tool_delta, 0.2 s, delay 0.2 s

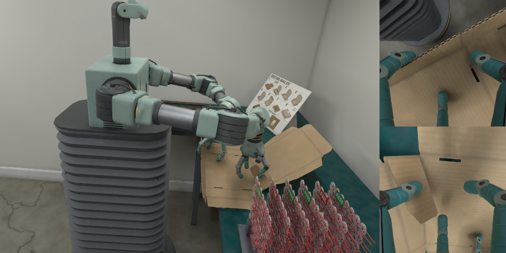R 282 608 954, 4 100 2, -89 2 46, 70, tips 0 -42 145, 38 22 145, -37 21 146. L 132 630 1133, -28 96 4, 3 -3 100, 89, tips 0 53 147, 45 -27 147, -45 -26 146. Base. Camera 661, 3 41 91, 100 -7 0

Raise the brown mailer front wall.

R478493515500499500499t500501500i500500500m500500500 L499500506499502500510t500500500i498501500m486490500 B500500500
